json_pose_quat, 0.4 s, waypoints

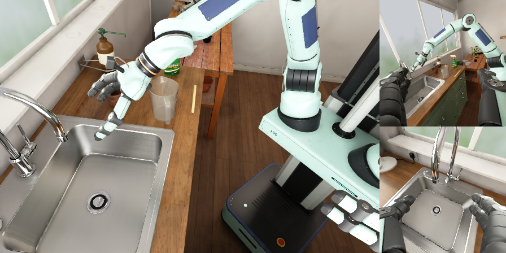R 790 -418 1167, 67 -27 -69, -37 -93 1, 131, tips 0 -77 177, 15 76 178, -15 76 178. L 546 121 1299, -10 -99 -7, -98 11 -13, 152, tips 0 92 177, 15 -91 178, -15 -91 178. Camera 910 69 1615, -47 -50 -73, -78 62 8
{"right": {"position": [0.790, -0.418, 1.167], "rotation": [0.078, 0.903, -0.170, 0.388], "gripper": 0.131, "thumb": [0.000, -0.077, 0.177], "index": [0.015, 0.076, 0.178], "middle": [-0.015, 0.076, 0.178]}, "left": {"position": [0.546, 0.121, 1.299], "rotation": [0.474, 0.452, -0.575, 0.490], "gripper": 0.152, "thumb": [0.000, 0.092, 0.177], "index": [0.015, -0.091, 0.178], "middle": [-0.015, -0.091, 0.178]}}

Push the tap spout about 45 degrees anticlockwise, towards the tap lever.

{"right": {"position": [0.866, -0.442, 1.144], "rotation": [0.082, 0.896, -0.184, 0.396], "thumb": [0.000, -0.078, 0.177]}, "left": {"position": [0.545, 0.121, 1.299], "rotation": [0.475, 0.452, -0.575, 0.489]}}
